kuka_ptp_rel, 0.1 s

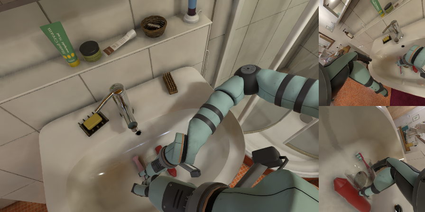R joints 72 46 -67 101 63 -72 43, 570 -81 48, 16 -24 -96, 67 74 -7, 66, tips 13 1 105, 18 79 106, 3 81 105. L joints 154 50 -108 112 120 -77 111, 477 16 363, 0 0 -100, -100 0 0, 81, tips 13 10 103, 18 -89 104, 3 -90 105. Torso joints 158. Camera 461 45 701, 24 -48 -84, -94 -33 -7

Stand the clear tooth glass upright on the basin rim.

R: PTP_REL {A1 -0.30, A2 -0.07, A3 -0.08, A4 -0.34, A5 -0.39, A6 0.49, A7 -0.31}
R: GRIP(65.5)
R: SET_thumb({thumb_x 0.0, thumb_y 2.9, thumb_z 0.2})
R: SET_index({index_x 0.0, index_y -1.0, index_z -0.3})
